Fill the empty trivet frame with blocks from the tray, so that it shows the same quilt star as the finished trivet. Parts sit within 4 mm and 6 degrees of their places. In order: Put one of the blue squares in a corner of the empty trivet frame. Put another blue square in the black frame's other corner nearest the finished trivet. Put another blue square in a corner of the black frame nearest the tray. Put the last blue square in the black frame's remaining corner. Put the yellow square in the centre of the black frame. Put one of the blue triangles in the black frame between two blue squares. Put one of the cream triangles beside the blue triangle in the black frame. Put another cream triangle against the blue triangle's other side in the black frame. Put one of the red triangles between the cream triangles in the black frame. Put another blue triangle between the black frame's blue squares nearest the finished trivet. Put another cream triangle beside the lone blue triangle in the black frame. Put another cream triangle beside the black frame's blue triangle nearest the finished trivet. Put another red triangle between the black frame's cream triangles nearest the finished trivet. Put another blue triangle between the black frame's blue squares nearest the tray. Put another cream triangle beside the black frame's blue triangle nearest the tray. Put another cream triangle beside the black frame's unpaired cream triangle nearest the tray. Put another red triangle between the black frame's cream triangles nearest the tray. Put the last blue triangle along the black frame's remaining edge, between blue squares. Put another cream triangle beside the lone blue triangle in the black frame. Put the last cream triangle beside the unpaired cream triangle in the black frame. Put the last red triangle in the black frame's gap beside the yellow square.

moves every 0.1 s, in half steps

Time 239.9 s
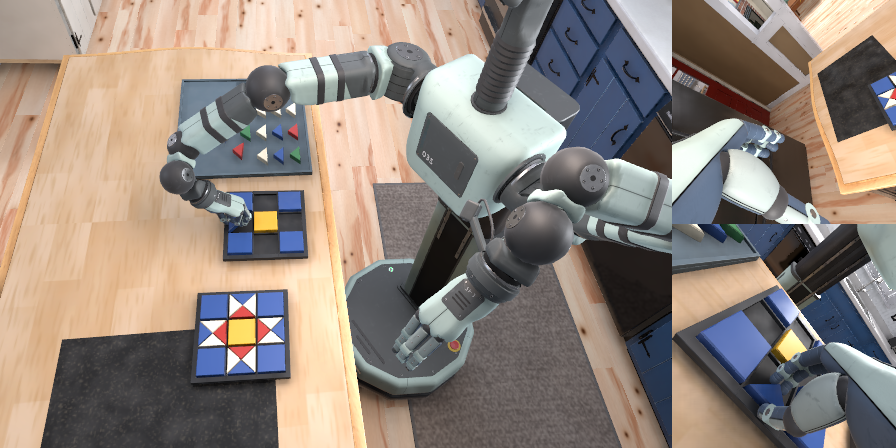C555 R455747421501600498600499507020t513523605i521557606m505556606r492536546e483666452 L540653314502600500583498556081t513510603i518411604m503411605r489410602e630615338

Rt500498500i500501500m500501500
Rt500495500i500504500m500504500
Ri500504500m500505500
Rt500495500i500502500m500503500
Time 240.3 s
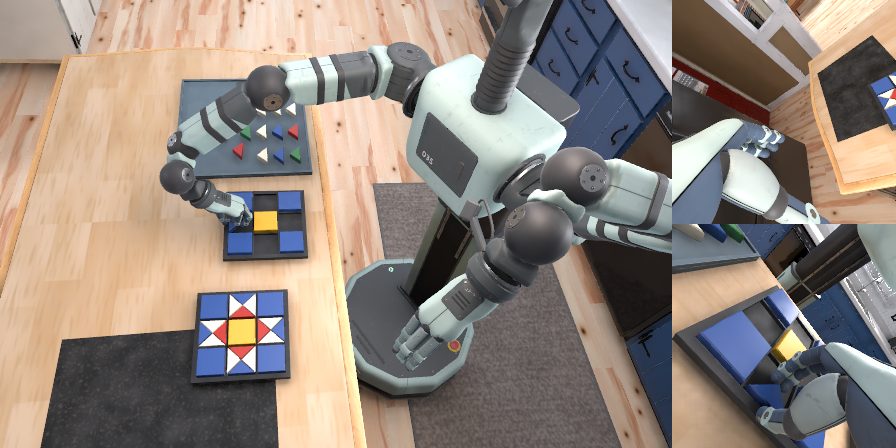C555 R455747421501600498600499507028t513520604i521561606m506560606r492536546e483666452 L540653314502600500583498556081t513510603i518411604m503411605r489410602e630615338

hold
R514500504t500499500m500499500r500499503
R514494504t500501500i499499500r500499504
R516488505r500499504
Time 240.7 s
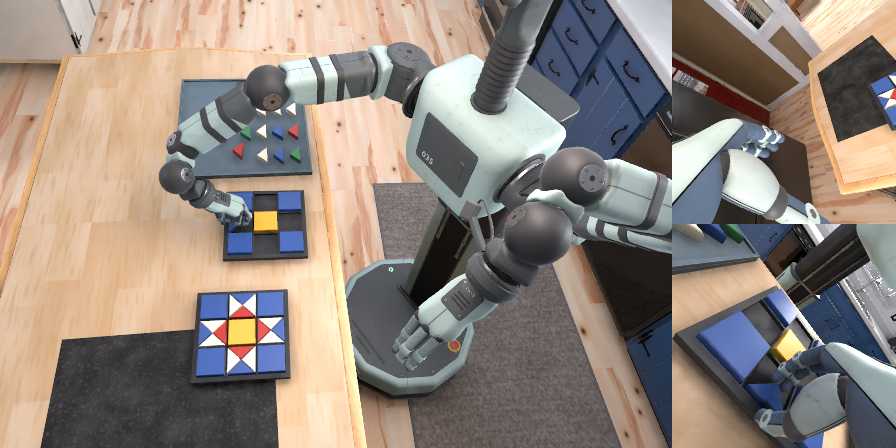C555 R455746421501600498600499507029t513518604i520560606m506560606r492535550e483666452 L540653314502600500583498556081t513510603i518411604m503411605r489410602e630615338

R516482505r500499505
R518482511500502504500r500499505
R519486519500510502500
R523494533502522502500
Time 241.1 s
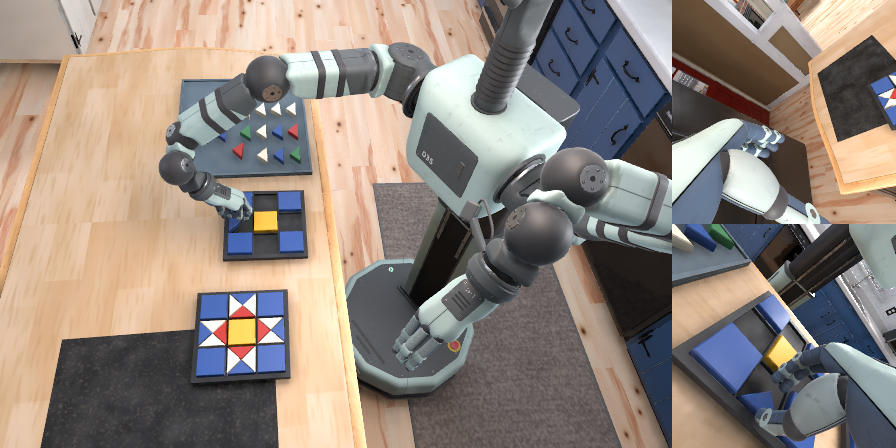C555 R455742423501600498600499500028t513519604i520560606m506560606r492534555e483662453 L540653314502600501583498556081t513510603i518411604m503411605r489410602e630615338

R528502553502538500500r500500501
R534504567502552500500
R535504581502562498500
R533504591504570498500
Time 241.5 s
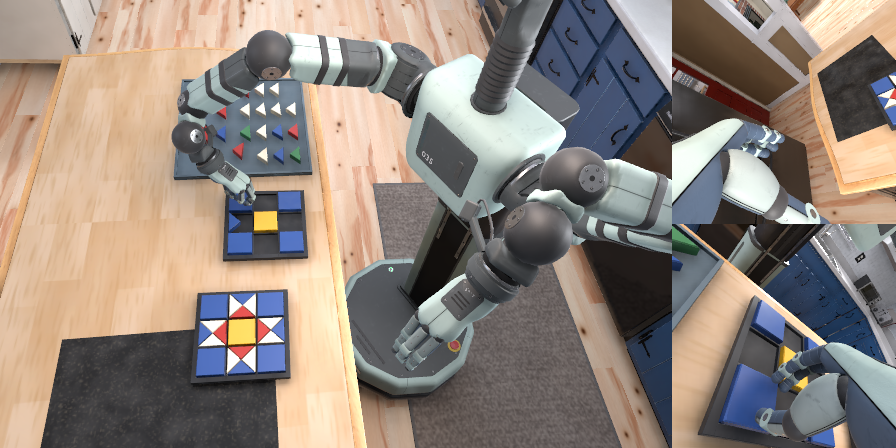C555 R458742437500600499591500460028t513519604i520560606m506560606r492534555e484650457 L540653314502600501583498556081t513510603i518411604m503411605r489410602e630615338

R531504589500574498500e492492554
R529502587500574498500
R525502587500574498500
R523502587502574498500
